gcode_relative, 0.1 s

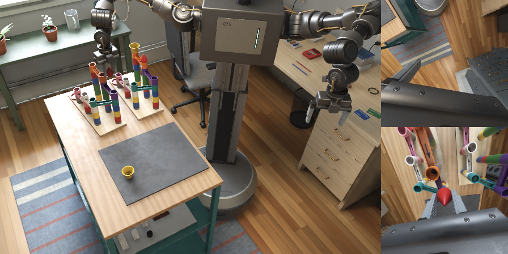R 151 -618 313, 0 1 -100, -69 72 1, 34. L 538 329 476, 1 0 -100, 0 100 0, 110. Base. Camera 1524 -93 1368, -70 -6 -71, -11 99 3

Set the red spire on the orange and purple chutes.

T1 G91 G1 X-5.2 Y-11.8 Z-0.6 A0.0 B0.0 C0.0 S0.3
